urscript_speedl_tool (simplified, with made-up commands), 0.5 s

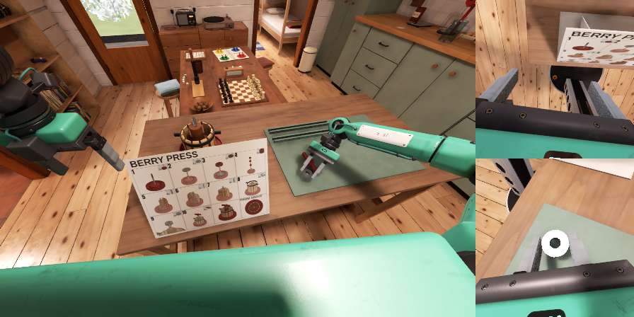R 297 561 366, -50 71 -50, -72 -1 70, 40. L -320 280 196, 0 100 0, 100 0 9, 110. Base. Camera 617, 0 79 62, 100 0 0

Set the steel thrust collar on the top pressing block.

right: speedl(in_tool([0.149, 0.227, -0.027, -0.07, 0.02, 0.07]), a=5)
right: rq_move(184)
left: speedl(in_tool([0.000, -0.001, 0.000, 0.00, 0.00, 0.00]), a=5)
left: rq_move(0)
set_base([0.000, 0.000, 0.000])
